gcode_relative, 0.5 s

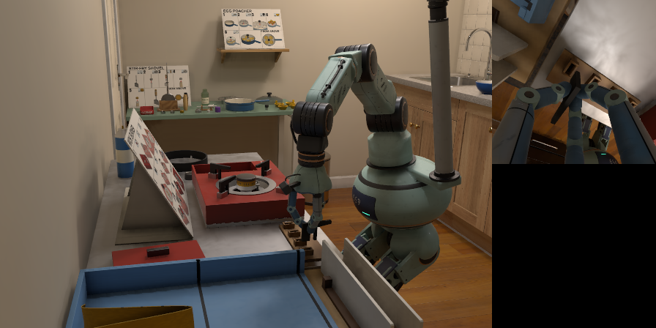R 454 439 75, 0 0 -100, -4 -100 0, 2, tips 0 -12 146, 6 5 144, -5 5 145. Base. Camera 917 1371 535, -30 -91 -29, -95 31 0

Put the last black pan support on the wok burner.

G91 G1 X-5.8 Y-58.3 Z24.2 A-0.1 B-0.1 C33.0 S12.8
M100 (index) -3.0 0.9 -2.8
M100 (middle) 2.0 1.8 -0.9
